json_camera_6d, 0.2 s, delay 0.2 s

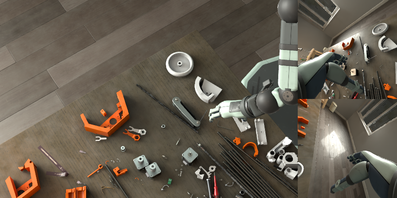R 89 -377 1647, 5 43 90, -98 -17 13, 81, tips 13 -10 103, 18 89 104, 3 90 105, -11 90 102. L 249 54 1549, 5 43 90, 98 17 -13, 81, tips 13 10 103, 18 -89 104, 3 -89 105, -11 -90 102. Camera 1652, -5 -43 -90
{"right": {"position": [0.089, -0.377, 1.647], "rotation": [-0.206, 0.888, -0.410, -0.977, -0.165, 0.133], "gripper": 0.081, "thumb": [0.013, -0.010, 0.103], "index": [0.018, 0.089, 0.104], "middle": [0.003, 0.090, 0.105], "ring": [-0.011, 0.090, 0.102]}, "left": {"position": [0.249, 0.054, 1.549], "rotation": [0.207, -0.888, 0.411, 0.977, 0.165, -0.135], "gripper": 0.081, "thumb": [0.013, 0.010, 0.103], "index": [0.018, -0.089, 0.104], "middle": [0.003, -0.089, 0.105], "ring": [-0.011, -0.090, 0.102]}}

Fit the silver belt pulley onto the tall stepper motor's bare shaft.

{"right": {"position": [0.092, -0.361, 1.682], "rotation": [-0.207, 0.887, -0.412, -0.977, -0.166, 0.133], "gripper": 0.081, "thumb": [0.013, -0.010, 0.103], "index": [0.018, 0.089, 0.104], "middle": [0.003, 0.090, 0.105], "ring": [-0.011, 0.090, 0.102]}, "left": {"position": [0.251, 0.070, 1.583], "rotation": [0.208, -0.887, 0.412, 0.977, 0.167, -0.133], "gripper": 0.081, "thumb": [0.013, 0.010, 0.103], "index": [0.018, -0.089, 0.104], "middle": [0.003, -0.089, 0.105], "ring": [-0.011, -0.090, 0.102]}}
